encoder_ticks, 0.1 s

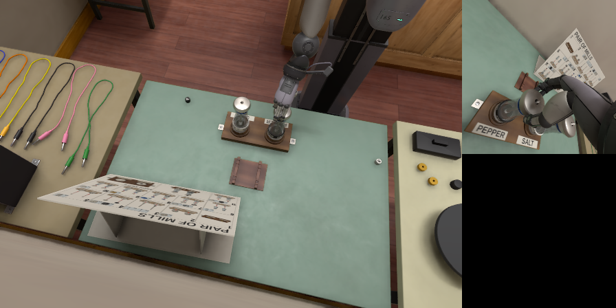R joints 153 21 -11 116 60 9 -70, 500 -291 181, 0 0 -100, 96 -27 0, 47, tips 9 9 104, 21 68 106, 5 69 105, -8 32 49. Torso joints 808. Base. Camera 992 -359 897, -40 -7 -91, -21 98 2
3792,2282,1920,3367,2727,2147,1250,47,9,9,104,21,68,106,5,69,105,-8,32,49,808,0,0,2048

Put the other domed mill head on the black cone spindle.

3794,2288,1918,3366,2711,2133,1239,32,15,31,101,19,56,104,5,58,103,-8,32,49,808,0,0,2048
